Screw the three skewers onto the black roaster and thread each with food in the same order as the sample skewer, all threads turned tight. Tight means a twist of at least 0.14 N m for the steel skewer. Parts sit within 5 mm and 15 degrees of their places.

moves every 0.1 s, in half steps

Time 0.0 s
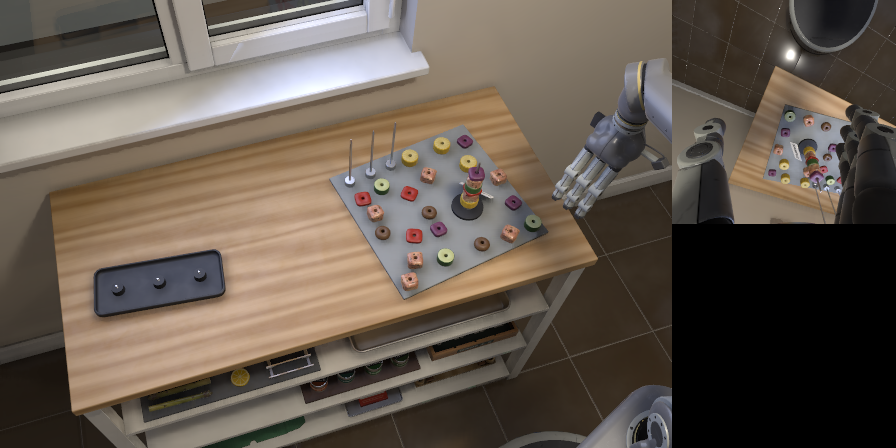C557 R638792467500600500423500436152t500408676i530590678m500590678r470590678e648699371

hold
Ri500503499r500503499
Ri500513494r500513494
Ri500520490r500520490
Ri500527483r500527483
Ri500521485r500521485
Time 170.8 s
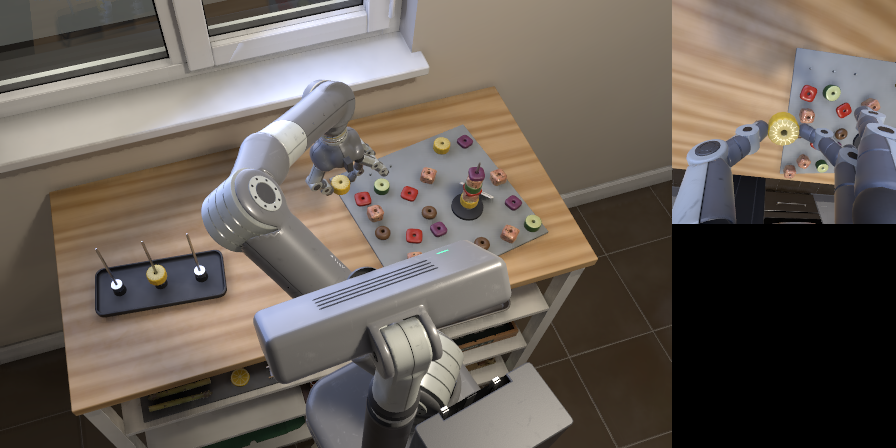C557 R499815480509599506586489549038t500468675i530600675m500529678r470599675e465711388

R388468442498518499500e462506421
R387468444498516499500e466510422
R385470443498516499500e470512427
R385470443498518501500e475512433
R388470442498516501500e480514438
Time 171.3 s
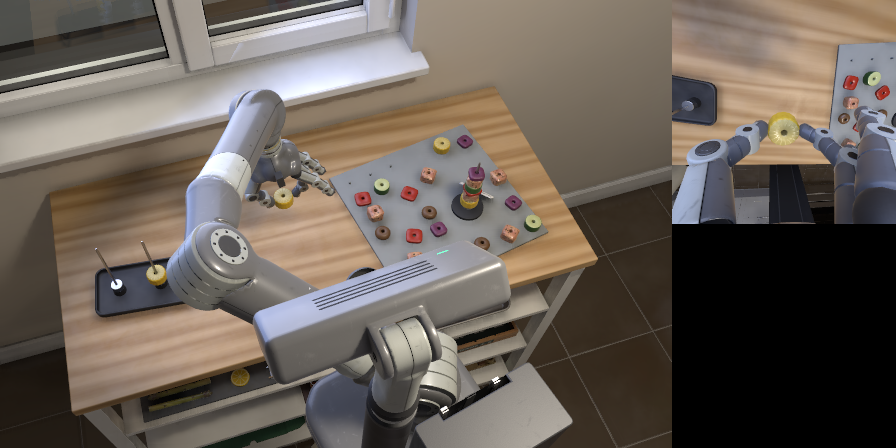C557 R467806464510599504593489534038t500468675i530600675m500529678r470599675e456713366

R386472441498514499500
R386474441498514499500
R385476443500514500500
R389476444499512502500
R400482449498508501500
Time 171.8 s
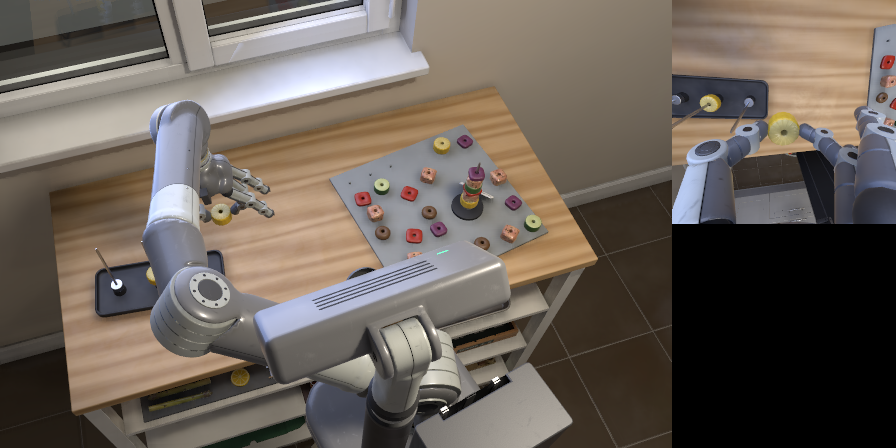C557 R435799448511599503597489521038t500468675i530600675m500529678r470599675e451718351

R418488459498506501500
R440494471500504500500e489518487
R460496479500502500500e492514492
R480498488499502502500e497506497
hold
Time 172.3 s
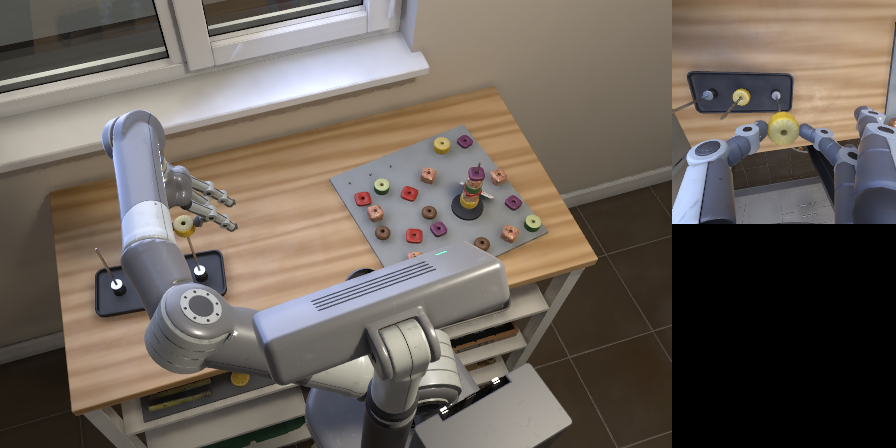C557 R420797441511599502598489517038t500468675i530600675m500529678r470599675e449721347

R501500502
hold
R500502500
R500512500
R500526500
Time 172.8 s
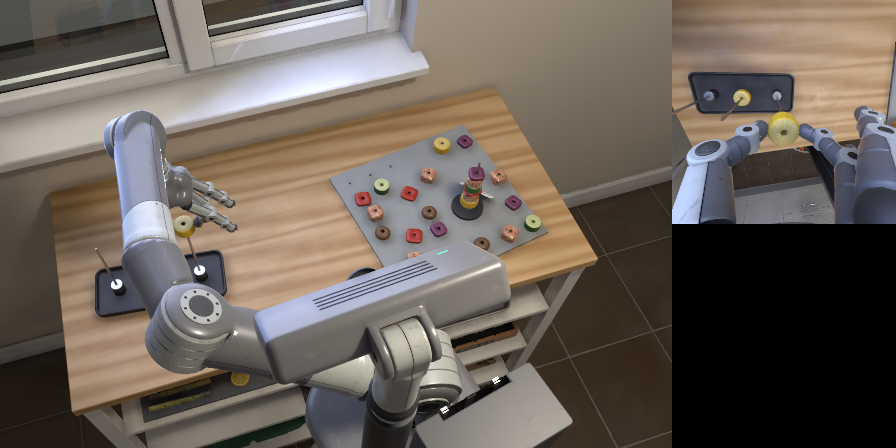C557 R420798441510599502598489517038t500468675i530600675m500529678r470599675e449722348

R499534502
R499534502
R502534501
R502534501498500499500
R500538500488500499500
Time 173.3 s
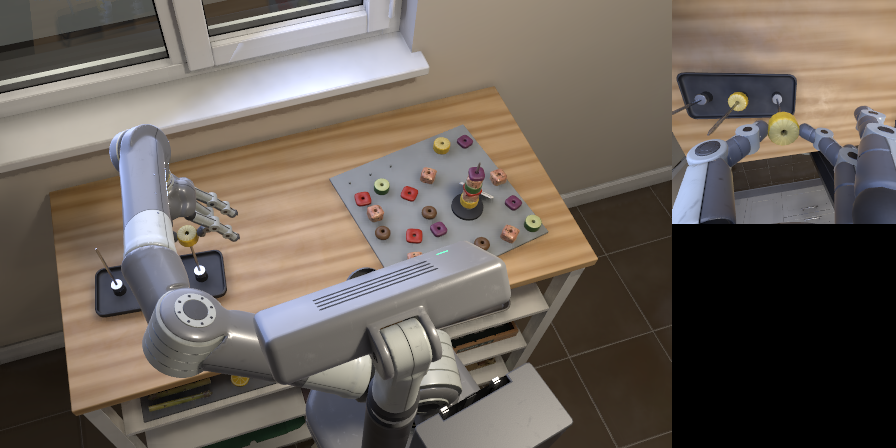C557 R420807441511599502598489517038t500468675i530600675m500529678r470599675e447726348

R499546504478500498500
R500560508465500492500e488538594
R500568508455500492500e491556622
R497572510454500493500
R500572506460500495500
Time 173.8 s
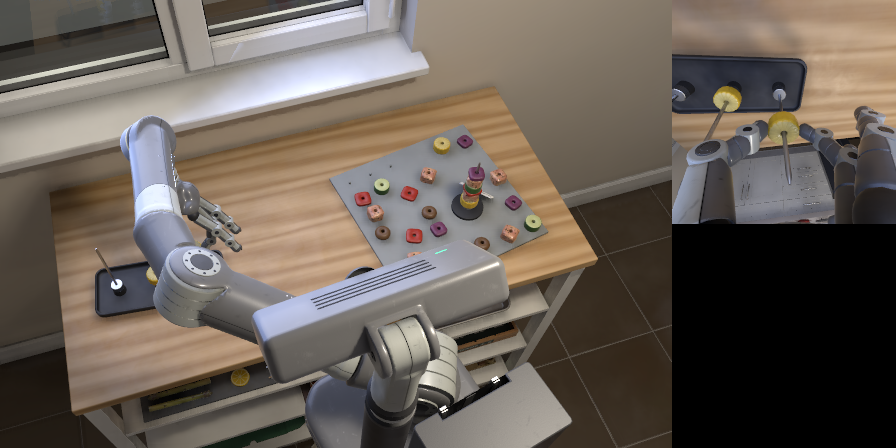C557 R420825442517593469597490521038t500468675i530600675m500529677r470599675e445737375

R501570502476500497500
R500566500t500506499m500491498r500499500
R501554498t500502499m500497499
R501540498t500499500m500501500r500501500
R500522500t500498500m500502500r500501500
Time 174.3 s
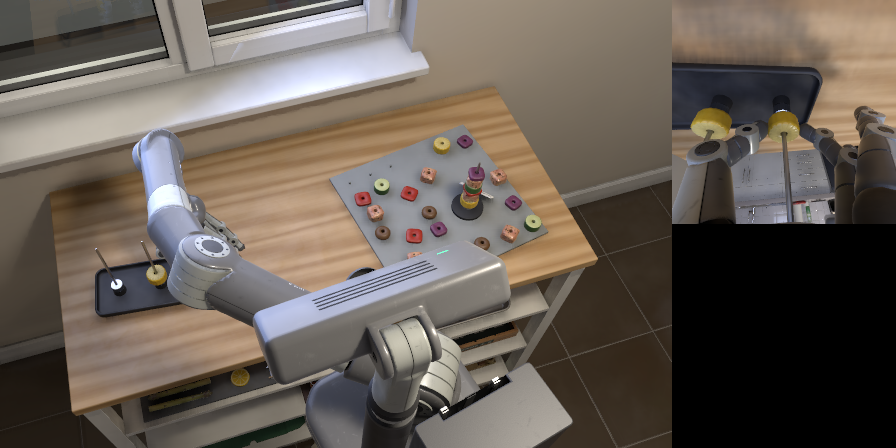C557 R420841442518589458597491522040t500467675i530600675m500530678r470598675e446749385

R500506500t500497500m500503500
Rt500496500m500504500
Rt500494500i500511493m500507500r500512493
Rt500495500i500514491r500515491
R499498502t500496500i500515490r500515490
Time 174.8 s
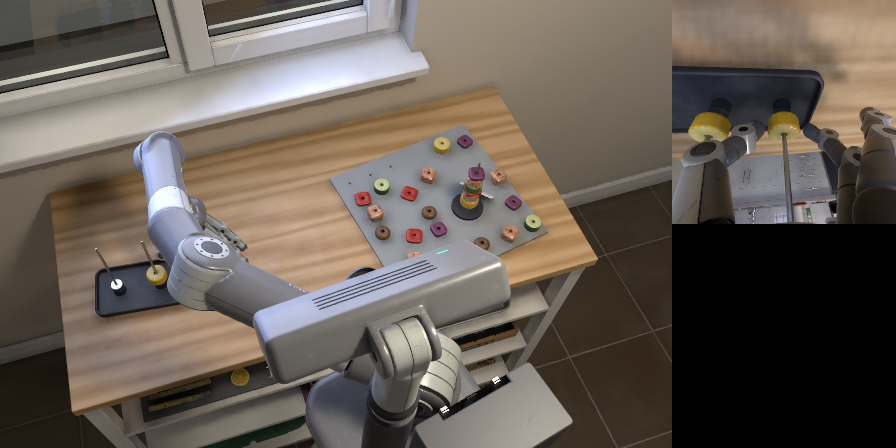C557 R420842442518589459597491522053t500461675i530608670m500537678r470608670e445749385

R499486512i500514489r500512491
R498474522i500511491r500511491
R498470529i500508494r500509493
R500472529500498500500
R513480528500492500500
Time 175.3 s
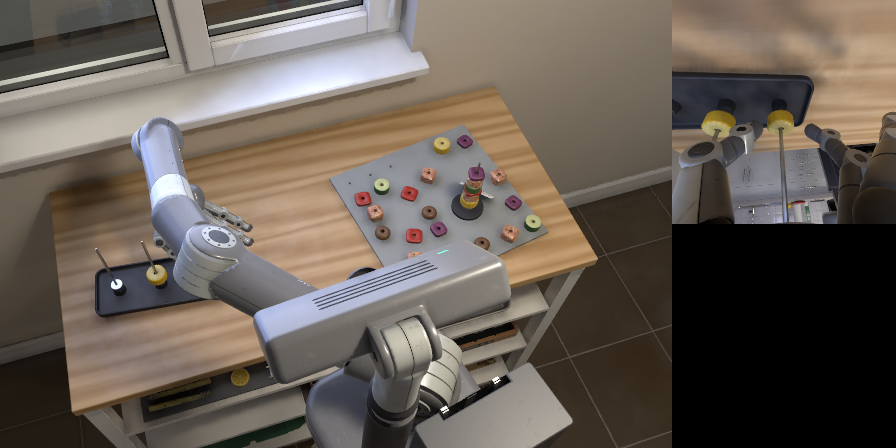C557 R420836448518589459597491523056t500459675i530624657m500539678r470624658e448748390

R531490529500486500500r500501499
R552496535502476501500e506492510
R572496547502464501500i500500499e507490506
R588496556504450501500
R599496563504438501500i500501499
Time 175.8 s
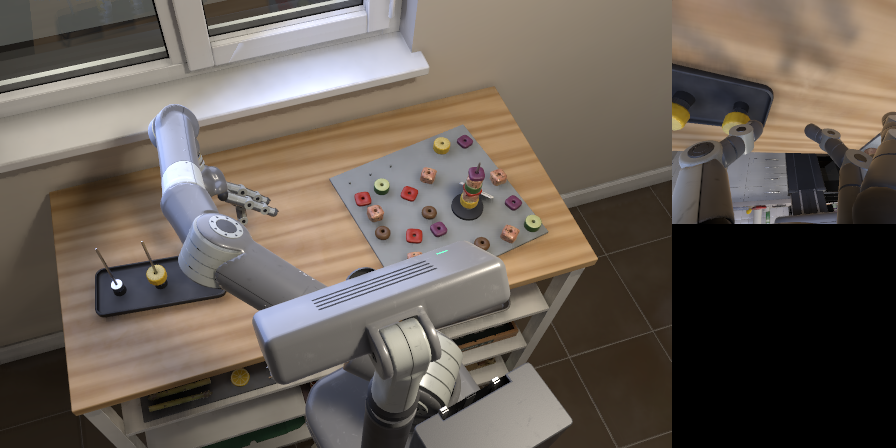C557 R436834460528590468586491550056t500459675i530623657m500539678r470625657e450744393

R605498562504430501500
R608500561505424504500
R608500561505420504500e507450475
R608498561505416504500e512444478
R608498561505412505500e524434488
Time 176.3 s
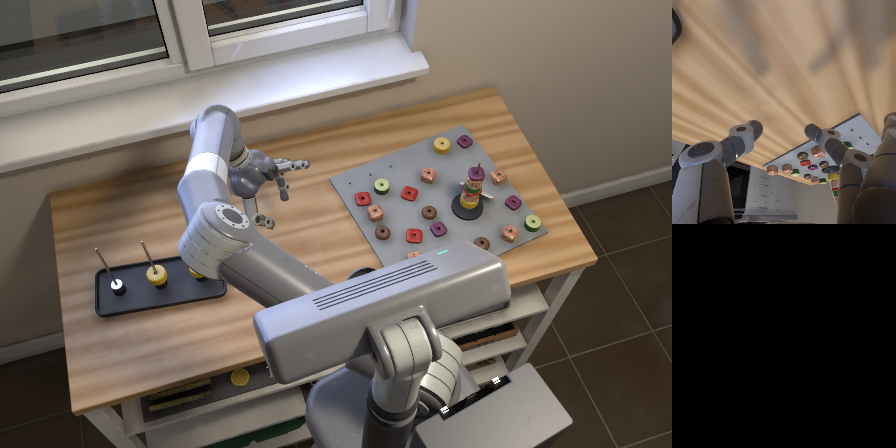C557 R466834477538592496530492595056t500459675i530625657m500539678r470625657e454731390

R610500560503410505500e543424504
R612500560503412505500t500503500i500498502m500495500r500498502e564418524
R610500560502414507500t500501500i500500501m500499500r500499500
R599500555503424505500t500503500i500499501m500496500r500499501
R586500549501438504500t500500501i500500499m500501500r500501499
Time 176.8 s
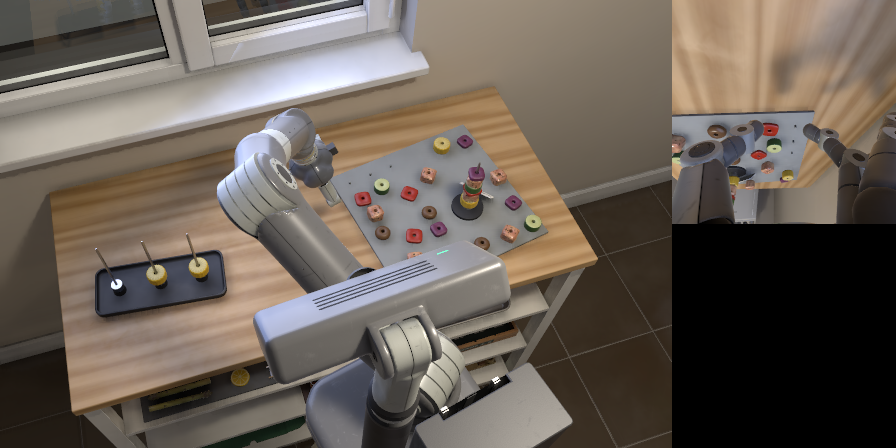C557 R494835492526594522457491590053t500460675i530625657m500537678r470623658e474710399

R577500544499444504500e597456556
R577500544499448504500t500499500i500504496e590470550
R577500542499452504500i500503497e589482547
R579500545499454504500i500503497e590488548
R578498547499456504500i500503497e585496546
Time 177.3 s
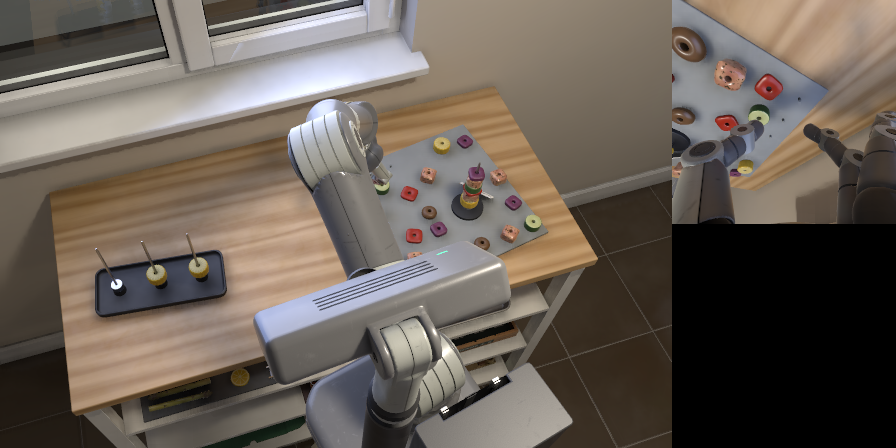C557 R518835506508595530415491553054t500460676i530620661m500537678r470624657e499703413

R580500547499460504500i500503497e585504544
R586502551499464502500i500503497e593512547
R598502556499470502500i500503497e597520548
R607502563499478502500i500507494e590532548
R609502564e577540544
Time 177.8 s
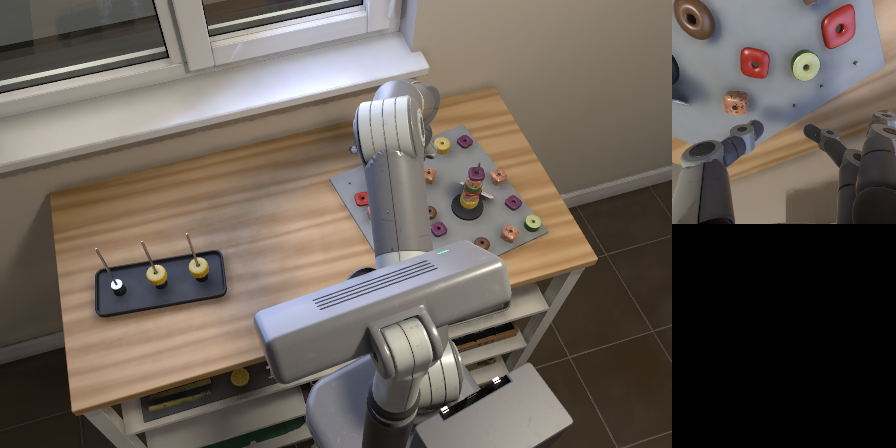C557 R543836521498596529403491524054t500460676i530618663m500537678r470624657e523708426

R602502559i500508493e564544539
R589502552i500503497e553542533
R574502541502500501500e542538526
R550502529
R531500517
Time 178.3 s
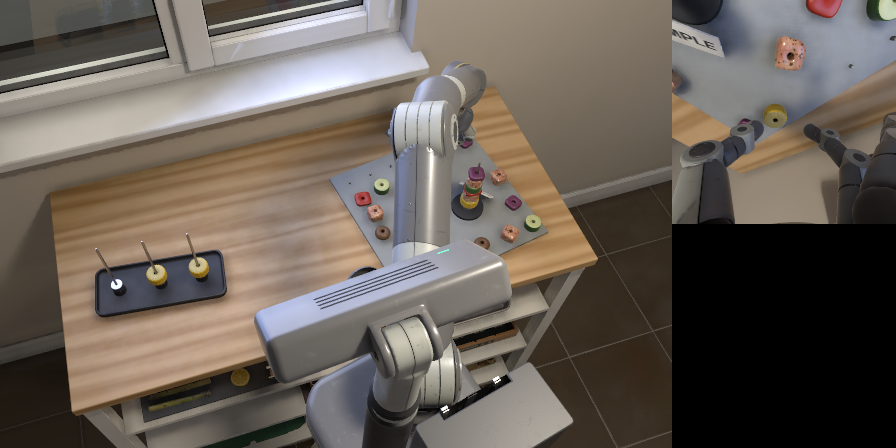C557 R566836533497596529403490523054t500460676i530625657m500537678r470624657e537719435

R512498508
hold
R500500500
R500500500
R500506500
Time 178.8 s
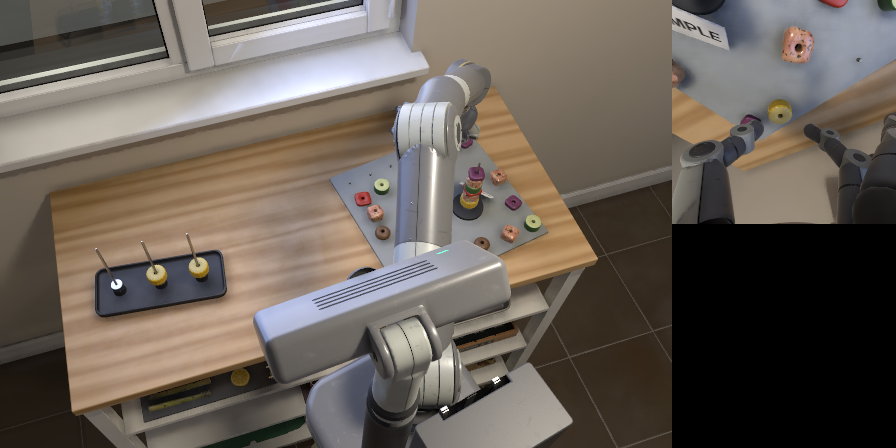C557 R568836534497596529403490523054t500460676i530625657m500537678r470624657e538720435

R501520504
R502536509
R503548513
R504548514t500505500m500496500
R503538511
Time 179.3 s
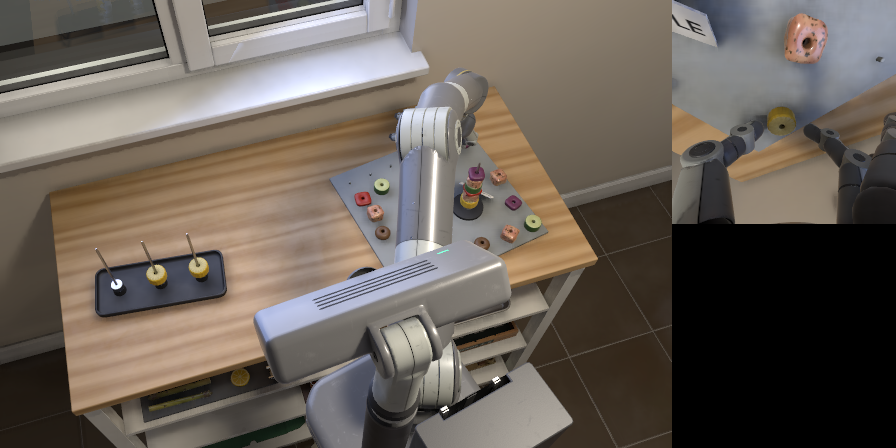C557 R568846537497596529403490523052t500461676i530625657m500537678r470624657e540727439

R500524506t500505500m500496500
R499512502t500505500m500496500
Rt500504500m500496500
Rt500505500m500496500
Rt500501500m500501500
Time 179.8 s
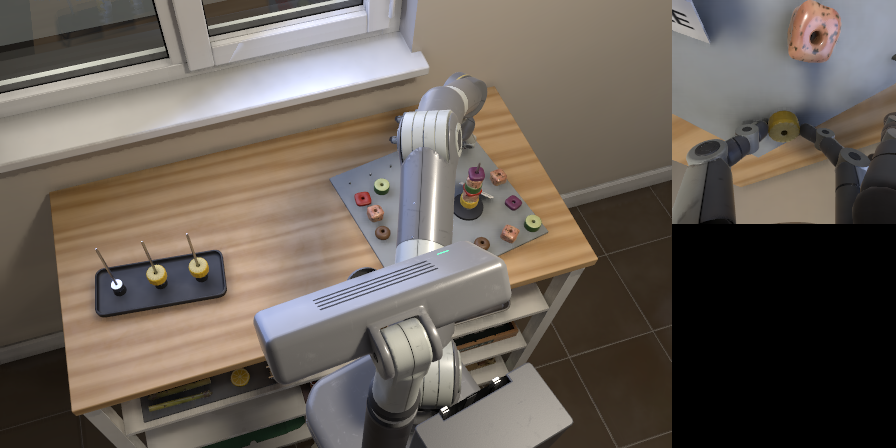C557 R569849538497596529403490523041t500467676i530625657m500531678r470624657e540730440

Rt500502499i500499501m500496499r500499501
Rt500505499i500493506m500491498r500494505
R498498499t500507498m500488497r500493506
R498486499i500492506r500492506
R501470498t500508498i500492506m500489497r500492506
R500458494i500492506r500492506
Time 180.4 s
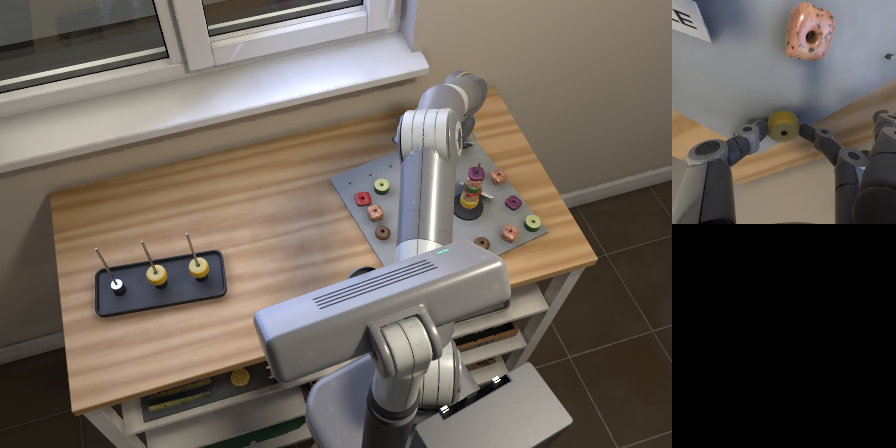C557 R568846538497596530403490523039t500467675i530615664m500529677r470615665e540728439

R493460488i500492505r500492505
R481470486i500492505r500492505
R463478485i500492505r500492505
R441480481i500492505r500492505
R418478475i500492504r500492504e444464478
